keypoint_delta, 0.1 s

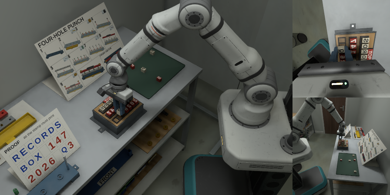R -103 1082 874, -1 99 -17, -78 10 62, 21. Base. Camera 1948, 1 75 66, 100 -1 0

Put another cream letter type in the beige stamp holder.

R499510500484502512517498486 B500500500
